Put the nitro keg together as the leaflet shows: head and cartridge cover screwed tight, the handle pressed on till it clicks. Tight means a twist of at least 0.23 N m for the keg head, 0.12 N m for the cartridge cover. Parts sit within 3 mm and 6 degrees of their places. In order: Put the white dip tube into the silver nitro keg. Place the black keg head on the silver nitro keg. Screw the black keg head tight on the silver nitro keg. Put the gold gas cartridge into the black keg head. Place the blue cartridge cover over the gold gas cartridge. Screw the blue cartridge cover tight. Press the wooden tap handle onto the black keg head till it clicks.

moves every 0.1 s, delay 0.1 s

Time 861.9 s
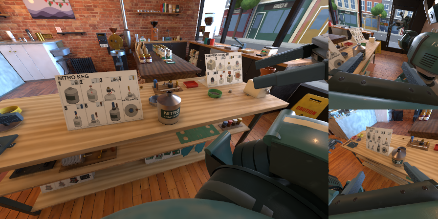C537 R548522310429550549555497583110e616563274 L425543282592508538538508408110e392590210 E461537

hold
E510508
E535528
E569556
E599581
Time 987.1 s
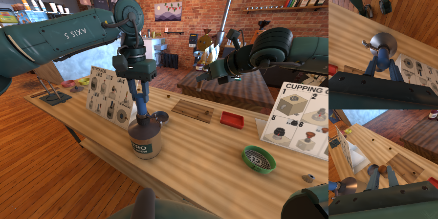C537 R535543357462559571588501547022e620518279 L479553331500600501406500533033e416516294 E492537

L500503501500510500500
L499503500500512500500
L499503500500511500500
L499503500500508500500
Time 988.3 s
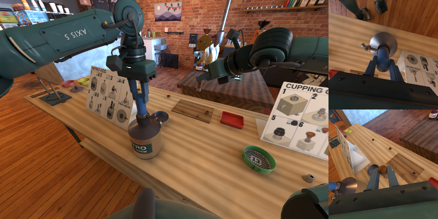C537 R535543357462559571588501547022e619518279 L479553331500600501412500548033e416517294 E492537

hold
L499502500499500500500
L500500500
hold
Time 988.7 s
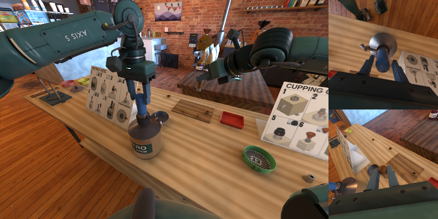C537 R535543357462559571588501547022e620518279 L478554331500600500412500548050e416517294 E492537

L501495500
L501485500
L500477499e505483495
L500476499e505477492
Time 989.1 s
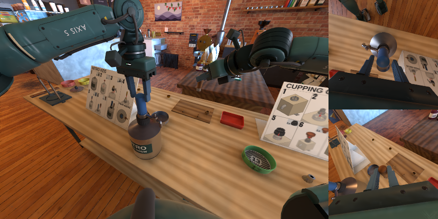C537 R535543357462559571588501547022e620518279 L479550331500600500412500548050e416516294 E492537

L500481500501489500500e504479492
L501490500500469500500e503485493
L500497500500454500500
R500500500 L500499500500449500500
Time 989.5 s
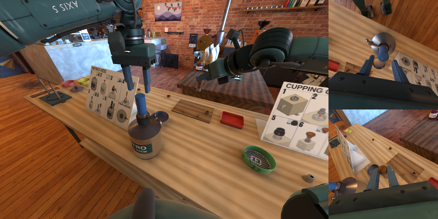C537 R535543357462559571588501547022e620518279 L479543331500600500402500522050e418508291 E492537

L500499500500448500500
L500498500499447500500
L500499500499447500500e502488494
L500499500500448500500
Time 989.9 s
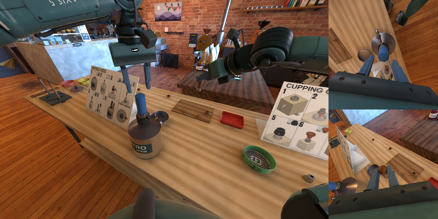C537 R535542357462559571588500547022e620518279 L478543331500600500414500449050e419504289 E492537

L500499500500448500500
L500498500500448500500
R495500496500499500500 L500498500500456500500
R486499489500496500500 L501499500500469500500
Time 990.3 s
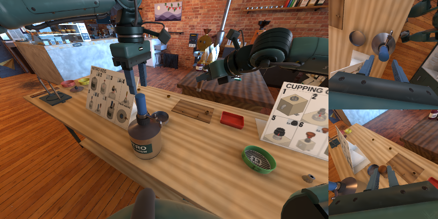C537 R535543357462559571588501547022e620518279 L478542331499600500471500404050e419500286 E492537

R473497481500492500500 L498500499500482498500
R463496474500490500500 L493499497501491495500
R457496469500488500500e487484508 L487499494502494492500e473500488
R455496467500487500500e485482509 L482499491503494488500e462506485
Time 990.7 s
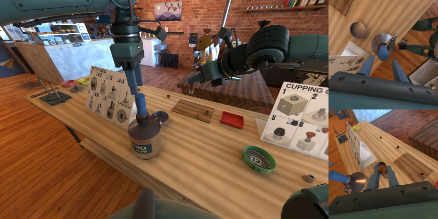C537 R523542348454559567582500557022e617516281 L477542330504600501495502400050e417499284 E492537

R455497467500487500500e483482511 L478499489503492485500e454514482
R455498467500487500500e481484513 L476499489503492484500
R455499467500487500500e479483514 L476499489503492484500
R456501466500487500500e476483514 L477498489503492484500
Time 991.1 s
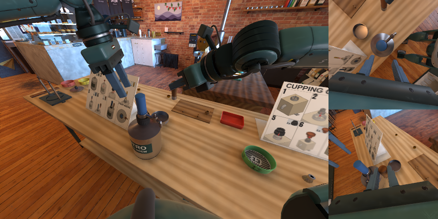C537 R505541334443559557571500571022e610508285 L468542326524597508507506400050e400503277 E492537

R462506471500489500500e478487514 L477498489503491484500
R474512480500492500500e483495512 L476499489503491484500
R486512490500496501500e491500509 L476498489503491484500
R495507496 L476497489503492484500
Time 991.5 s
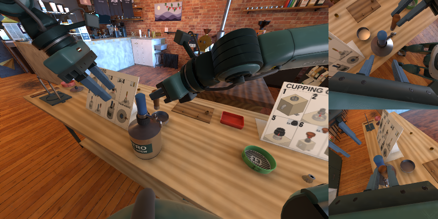C537 R491544324436559549561499580022e602502291 L458541321544588517521508403050e383511264 E492537

L476497489504492485500
L475498489504492485500
L475497489503491484500
L475496490503491484500
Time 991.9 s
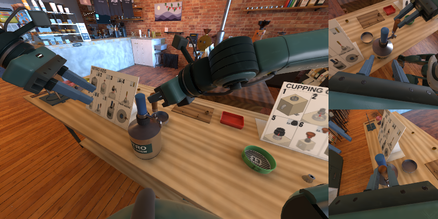C537 R491545323435559549560500580022e600503292 L448540316560575528534508406050e371522248 E492537

L475497490503492484500
L476497490503493485500
L479497492503493487500
L485498494502495491500
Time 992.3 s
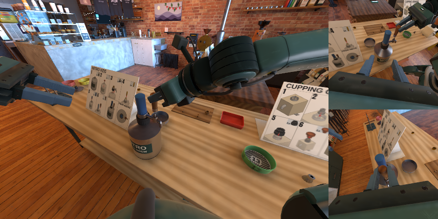C537 R491545323435559549560500580022e601503292 L438539312571559539546503411050e365533232 E492537

L491499496501497495500
hold
L500500500500500499500
hold
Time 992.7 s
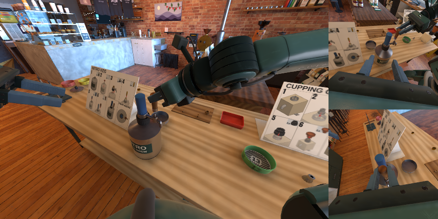C537 R491545323435559549560500580022e600503292 L435538311573553543550501413050e365538224 E492537

hold
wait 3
R500504498499500500500
R499508497498500501500
R499509497
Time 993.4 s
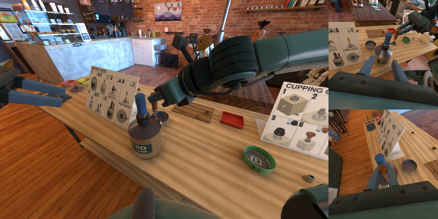C537 R491546323435559549560500580022e600503292 L435538311574553542550500413050e365538224 E492537

R500508499
R500509499
R500509500
R500508500
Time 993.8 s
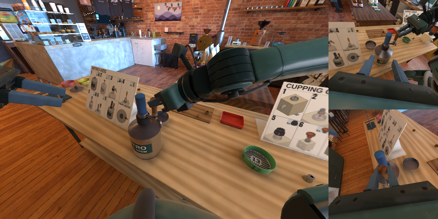C537 R490549322435559548560502580022e600505293 L435538311573553542550500413050e365538224 E492537

R500507500
R500506499
hold
hold
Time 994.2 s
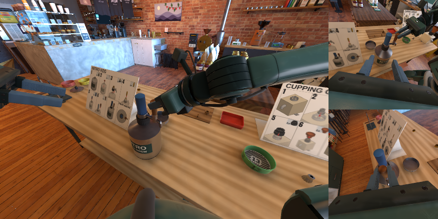C537 R490551322434558549560501580022e600506294 L435538311573553543550501413050e365538225 E492537

R500503499
R500500499
hold
hold
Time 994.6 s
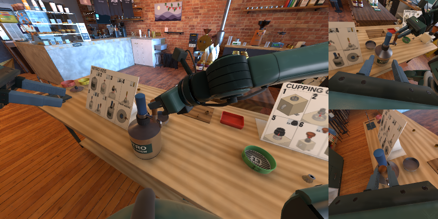C537 R491551322435558548560502580022e600506294 L435538311574553542550500413050e365538224 E492537

hold
hold
R500500499499499500528
hold
R500500500
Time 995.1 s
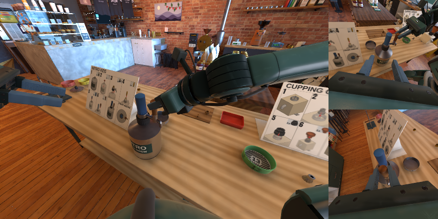C537 R490551322435559547560502580030e600506294 L435538311573553542550500413050e365538224 E492537

Re499497498
hold
hold
R501499500
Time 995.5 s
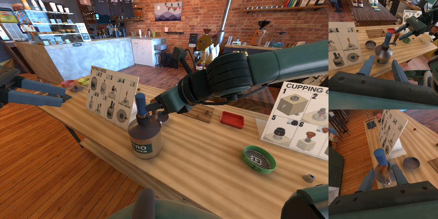C537 R490550322435559547560502580050e600505294 L435538311573553542550500413050e365537224 E492537

R505494497
R510487493
R514483490
R515482492
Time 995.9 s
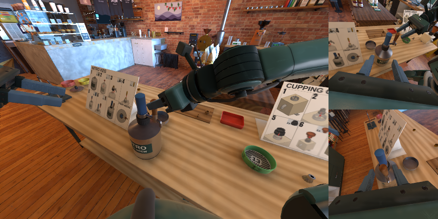C537 R493547320435559547560502580050e603505291 L435538311574553542550500413050e365537224 E492537

R518481499
R522479508
R529477517500501500500
R533475524e521515483 L500500500
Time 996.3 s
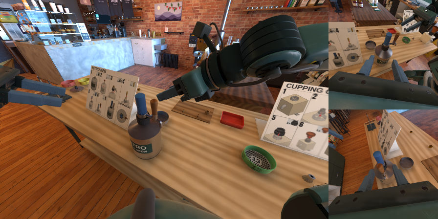C537 R501539321435559547560502580050e610507284 L435538311574553542550500413050e365537224 E492537

R535475527e518515485
R533476526e514514489
R527481521e509510492
R520486515
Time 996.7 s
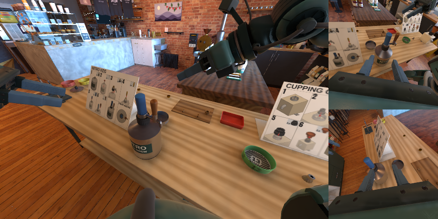C537 R515529331434559547560503580050e618514278 L435538311574553542550500413050e365538224 E492537

R511492508
hold
R500500501
hold
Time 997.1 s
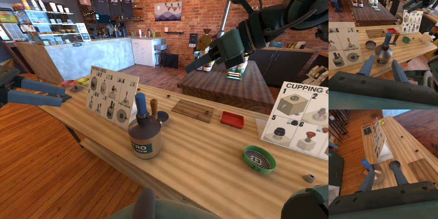C537 R519526334435559547560503580050e619515277 L435538311573553542550500413050e365537224 E492537

hold
hold
hold
hold
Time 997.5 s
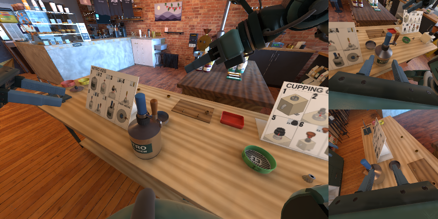C537 R519526334435559547560502580050e619515277 L435538311573553542550500413050e365537224 E492537

hold
hold
hold
hold
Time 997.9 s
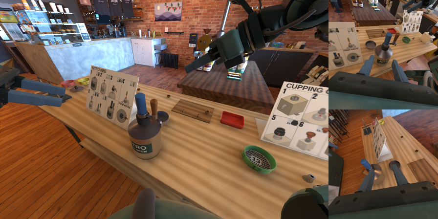C537 R519526334435559547560502580050e619515277 L435538311573553542550500413050e365537224 E492537

done
